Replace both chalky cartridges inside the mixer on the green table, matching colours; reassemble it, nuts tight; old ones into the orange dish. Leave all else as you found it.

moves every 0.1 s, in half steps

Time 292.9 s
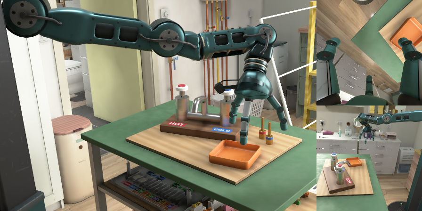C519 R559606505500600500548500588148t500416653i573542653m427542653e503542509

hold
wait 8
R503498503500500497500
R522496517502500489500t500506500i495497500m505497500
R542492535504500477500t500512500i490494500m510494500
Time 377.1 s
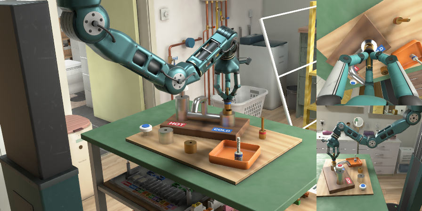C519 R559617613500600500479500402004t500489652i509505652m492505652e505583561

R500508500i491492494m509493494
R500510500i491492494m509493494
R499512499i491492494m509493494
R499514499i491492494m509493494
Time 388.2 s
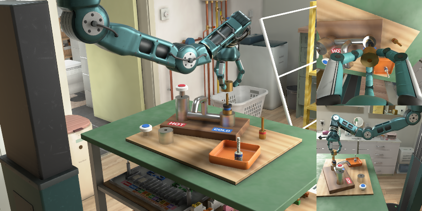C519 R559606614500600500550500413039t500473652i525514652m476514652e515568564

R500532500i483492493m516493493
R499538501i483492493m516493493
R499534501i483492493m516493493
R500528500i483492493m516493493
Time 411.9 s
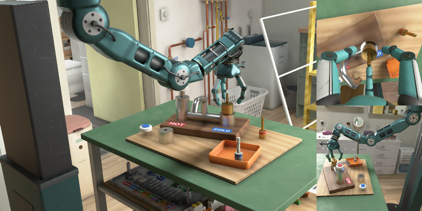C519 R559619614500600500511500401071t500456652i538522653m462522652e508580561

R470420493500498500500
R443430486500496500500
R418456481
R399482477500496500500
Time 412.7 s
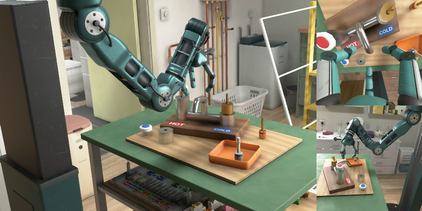C519 R527607606505600506515505401072t500456652i538522653m462522653e491597556

R399540477506496500500
R405550480497496503500
R414558483489498509500
R428568485486498509500
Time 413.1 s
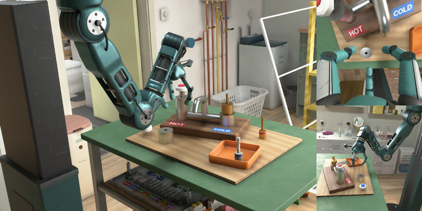C519 R507617602503600506518505402072t500456652i538522653m462522653e476608548

R446574489489496506500
R466574492493496504500
R484566496
R496550499
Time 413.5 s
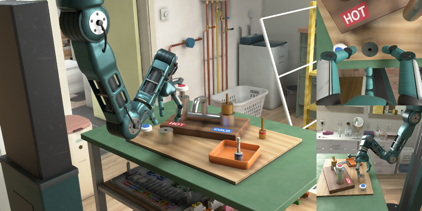C519 R498632600500600500519500402072t500456652i538522653m462522653e467612541

R500536500
R500520500
R500508500
hold
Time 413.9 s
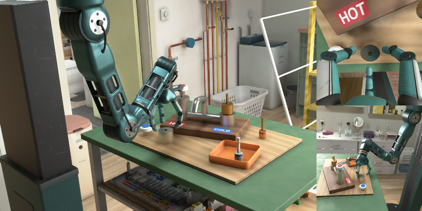C519 R498637600500600500519500402072t500456652i538522653m462522653e465613539

hold
R501500499
R501510499
R501520499
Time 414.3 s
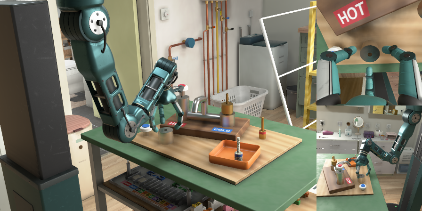C519 R498638600500600500519500402072t500456652i538522653m462522653e464613539

R501530499
R501534499
R501530499
R500524500
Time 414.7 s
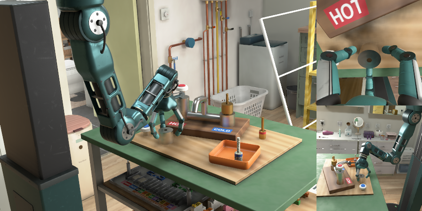C519 R499645599500600500519500402072t500456652i538522653m462522653e463614537

R499514499
hold
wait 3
Rt500502501i497498500m503499500
Rt500504501i495497500m504497500
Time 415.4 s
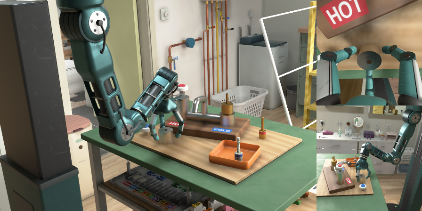C519 R499646599500600500519500402071t500456652i538522653m462522653e462614536

Rt500505500
Rt500506500i495497500m505497500
Rt500506500i495497500m505497500
Rt500505500i495497500m505497500
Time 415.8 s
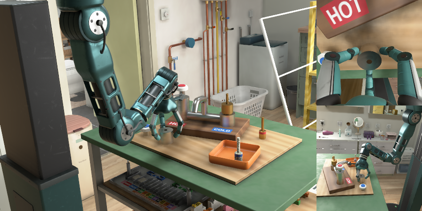C519 R499646599500600500519500402057t500463653i532518653m468518653e462614536

Rt500506500i495497500m505497500
Rt500501500i499499500m501499500
Rt500505498i494496498m506497498
Rt500509497i488493496m511493496
Rt500512496i485491494m515491494
hold
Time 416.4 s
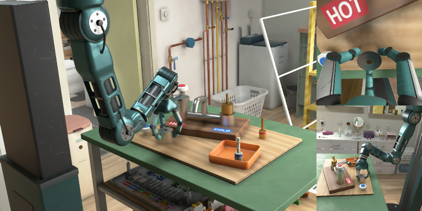C519 R499646599500600500519500402051t500466652i529517653m471517652e462614536

hold
R500484500500502500500m514492495
R500466500500506500500
R501446501500510500500
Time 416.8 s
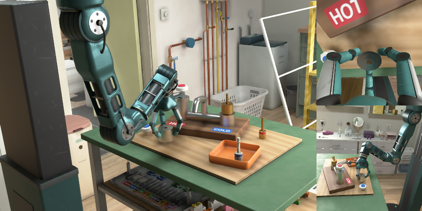C519 R499643599500600500518500402051t500466652i529517652m471517652e463614537

R500434500500514500500
R500418500501518499500
R500404500503522500500
R510398501508524497500
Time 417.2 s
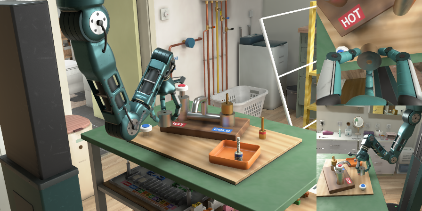C519 R499626599501600502505502400051t500466652i529517652m471517652e467612542

R524400504514524494500
R548414511517524494500
R572430515514524494500
R588448519501522499500
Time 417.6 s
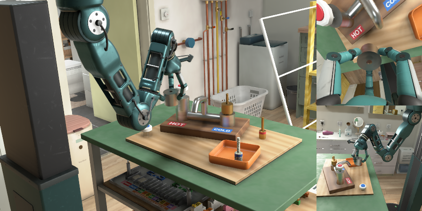C519 R508608601506599512488513402051t500466652i529517652m471517652e477607550

R598462523490518504500
R602472527485512510500
R605478527483504509500
R605484524489500506500
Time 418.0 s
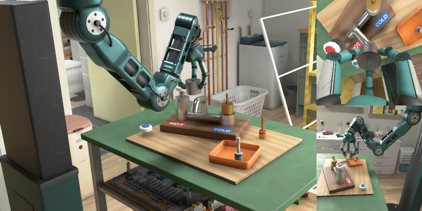C519 R526601606501600504478504402051t500466652i529517652m471517652e493594560

R604490523
R599496522
R589502520
R574508519
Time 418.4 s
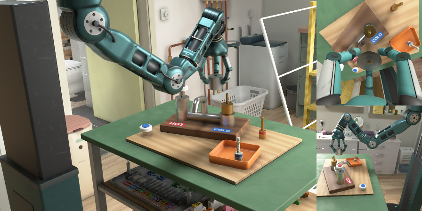C519 R550600611499600500478499402051t500466652i529517652m471517652e505582563

R558512515
R537516511
R518518504
R506514500
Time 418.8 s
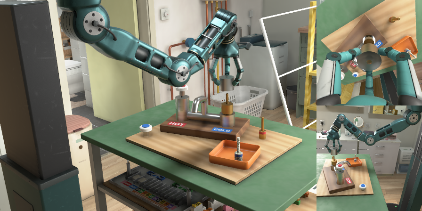C519 R559603613499600500478500402051t500466652i529517652m471517652e508578563

hold
hold
hold
R500516503
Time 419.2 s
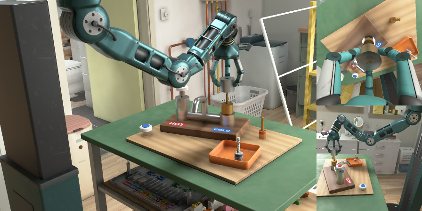C519 R559603613500600500479500402051t500466652i529517652m471517652e508579563

R500532503
R500542503
R500542503
R499538501
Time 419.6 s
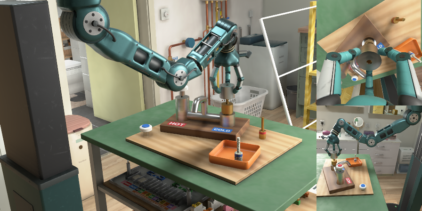C519 R559611614500600500479500402051t500466652i529517652m471517652e506581562

R500532500
R500528500
R500524500
R500518500
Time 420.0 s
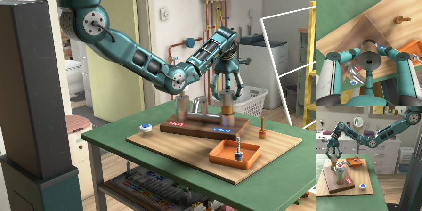C519 R559617614500600500479500402051t500466652i529517652m471517652e505584561

R500512500
R500506500
hold
hold
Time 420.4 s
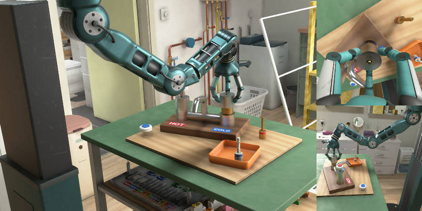C519 R559619614500600500479500402051t500466652i529517652m471517652e504584560

hold
R500518500
R500536500
R500538500
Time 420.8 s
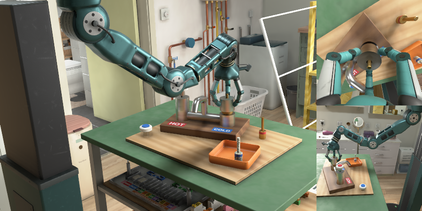C519 R559624614500600500479500402051t500466652i529517652m471517652e504585560

R501528501
R500516500
hold
hold
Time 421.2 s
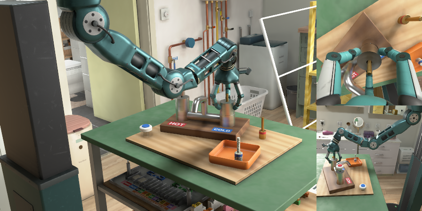C519 R559626614500600500479500402051t500466652i529517652m471517652e503586559

hold
R501504501t500509498i490494497m510493497
Rt500503499i496498499m504498499
R500504500t500499500i501500500m499500500
R500500500t500499500
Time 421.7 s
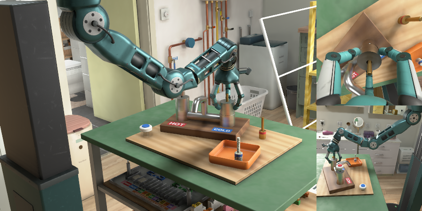C519 R559627614500600500479500402054t500465652i530518652m470518652e503586560

R500488500t500498500i501501500m499501500
R500470500t500498500i502501500m498501500
R500446500t500494500i505503500m495503500
R499430499t500494500i506504500m494504500
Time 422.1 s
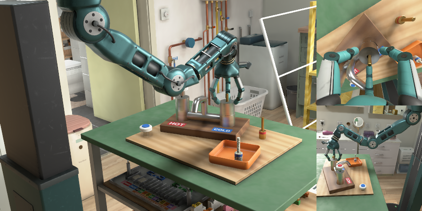C519 R559619614500600500479500402062t500460653i534520653m466520652e504585560

R492416500500496500500t500495500
R479410502500492500500
R451422505500490500500
R422446505499488501500
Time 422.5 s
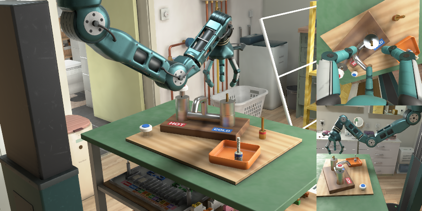C519 R552602614501600501484501401070t500457652i537522652m463522652e506581563

R400472505499486501500
R393490507499484501500
R390504507499484501500
R393512507499486501500
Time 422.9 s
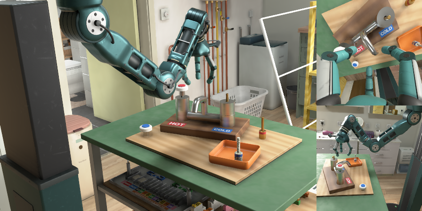C519 R532600615501600501494501400070t500457652i537522652m463522652e496588565

R394522505499486501500
R394528505499486501500
R398536507500486503500
R398542507500486503500
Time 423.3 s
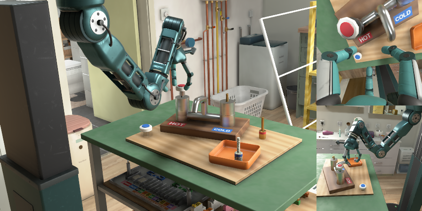C519 R508606617500600500505500400070t500457652i537522652m463522652e483597564

R401546507499486501500
R405550505500486500500
R411558505501484501500
R418566504500486500500
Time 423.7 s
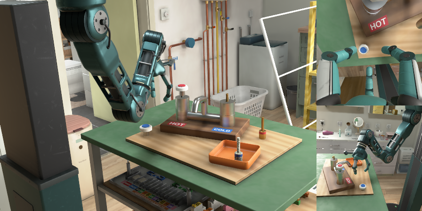C519 R488618618500600500516500401070t500457652i537522652m463522652e470605559

R435574504500486500500
R452578503501488501500
R475572503500490503500
R490560502
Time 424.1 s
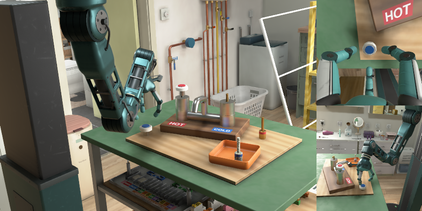C519 R479633619500600500524500403070t500457652i537522652m463522652e462610551

R499544499500496500500
R500530497
R500516500
hold
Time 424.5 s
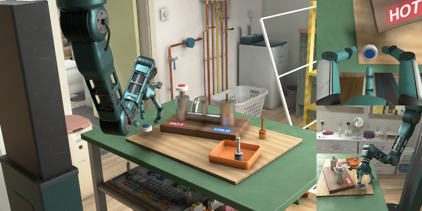C519 R479639618500600500525500403070t500457652i537522652m463522652e461611547

hold
hold
R500516497t500502500i498499500m502499500
R500532497t500506499i493496499m507496499
R500540497t500502500i498499500m502499500
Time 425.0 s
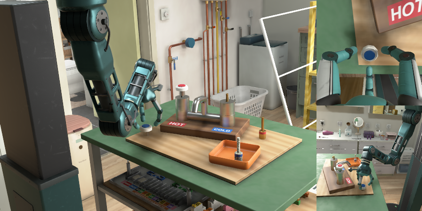C519 R479642618500600500525500403065t500459652i535520652m465520652e460612546

R500534500
R500522500
Rt500499500
hold
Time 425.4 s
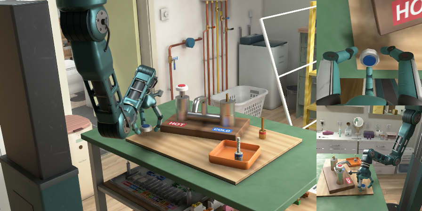C519 R479647618500600500525500403064t500459652i535520652m465520652e459612544

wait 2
Rt500503500i498499500m502499500
Rt500505500i496498500m504498500
Ri496498500
Rt500505500i496498500m504498500
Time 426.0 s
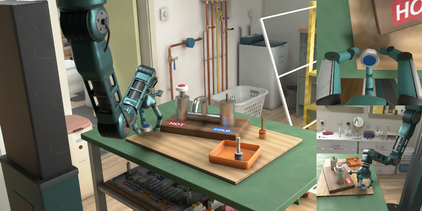C519 R479647618500600500525500403057t500463652i532518652m468518652e459612544

Rt500505500i496498500m504498500
Rt500505500i496498500m504498500
Rt500505500i496498500m504498500
Rt500505500i496498500m504498500
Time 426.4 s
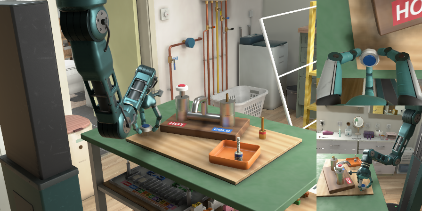C519 R479647618500600500525500403047t500469653i528516653m472516653e459612544

Rt500503499i496498499m504498499
Rt500509496i487493495m513493495
Rt500516494i480488491m520488491
Rt500517494i478487490m522487490
Rt500516494
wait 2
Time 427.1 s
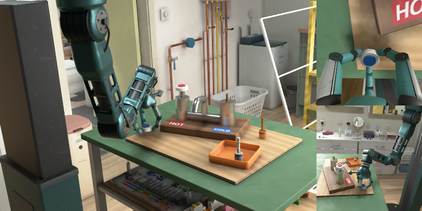C519 R479647618500600500525500403044t500471652i527515652m473516652e459612544

R500482500
R500462500
R503442500500504500500
R510430498500508500500
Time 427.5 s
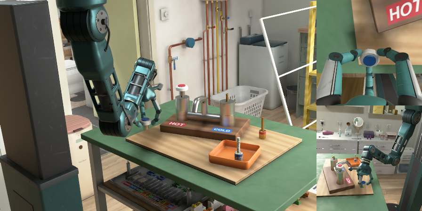C519 R479638618500600500523500403044t500471652i527515652m473516652e460612546

R530416498500512500500
R551412497500514500500
R571416496500516500500
R583424495499516501500
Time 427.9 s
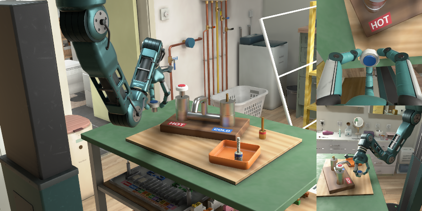C519 R491620617500600501513501401044t500471652i527515652m473516652e468607555

R590430493499516501500
R595436495499516499500
R598442495499516499500
R600448495500516500500
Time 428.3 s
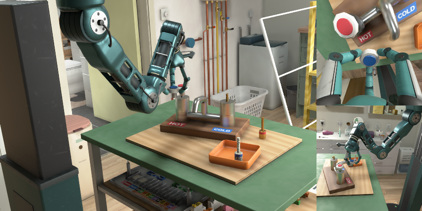C519 R511607616500600500501500400044t500471652i527515652m473516652e481599563

R605456493500516500500
R609466492500516500500
R612478492501516499500
R612488492500516497500
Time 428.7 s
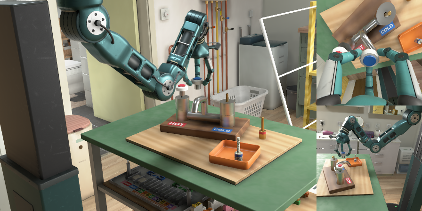C519 R534601614499600500489500401044t500471652i527515652m473516652e495589564

R607496493500516497500
R599500496501514499500
R585506496501512499500
R568510496500508497500
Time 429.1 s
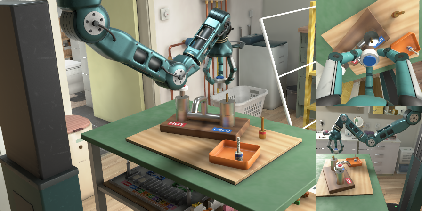C519 R554601613499600500480500402044t500471652i527515652m473516652e506581563

R542516497500504497500
R521518498
R507512501
hold
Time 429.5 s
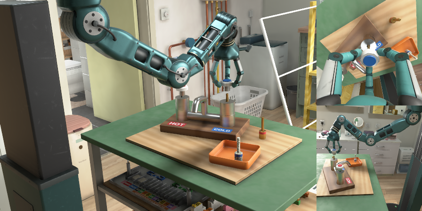C519 R559604613500600500479500402044t500471652i527515652m473516652e508579563

hold
hold
R501504501
R501510504
R500512503
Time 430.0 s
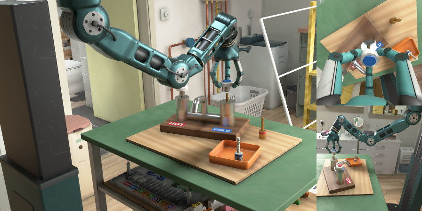C519 R559605613500600500479500402044t500471652i527515652m473516652e507579563

R500512500
R500512500
R500514500
R500514500
